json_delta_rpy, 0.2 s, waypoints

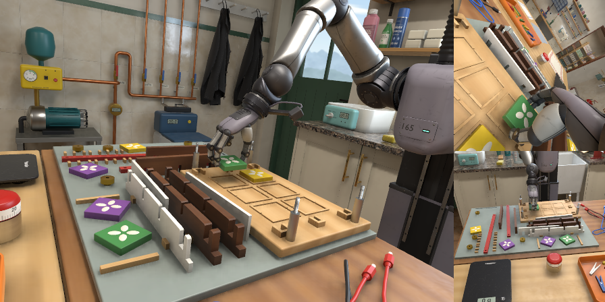R 568 -139 76, -2 -8 -100, 100 1 -2, 52, tips 15 9 105, 18 73 105, 3 73 105, -9 34 55. Base. Camera 915 397 261, -51 -82 -25, -86 50 12

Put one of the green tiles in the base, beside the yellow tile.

{"arm": {"position": {"x": 4.6, "y": 10.9, "z": -22.0}, "rotation": {"roll": 0.0, "pitch": 0.1, "yaw": 3.0}, "grip": 0.46, "thumb": {"thumb_x": -0.1, "thumb_y": 10.0, "thumb_z": -0.6}, "index": {"index_x": -0.1, "index_y": -5.5, "index_z": 0.1}, "middle": {"middle_x": 0.1, "middle_y": -4.3, "middle_z": -0.4}, "ring": {"ring_x": 0.0, "ring_y": 0.0, "ring_z": -0.1}}}
